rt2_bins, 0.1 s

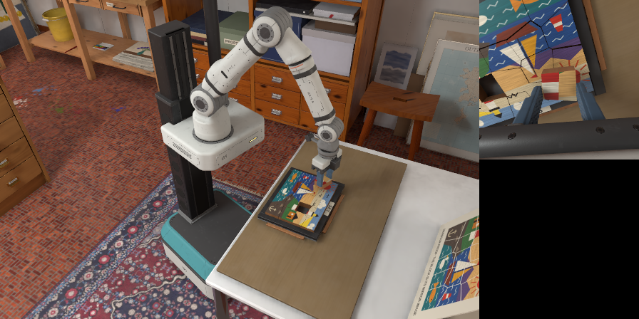R 512 140 89, 0 1 -100, -2 100 1, 45. Base. Camera 1089 -761 1078, -58 50 -65, 68 73 -4

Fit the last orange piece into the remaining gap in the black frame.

0 130 110 126 129 129 140 176 128 128 128
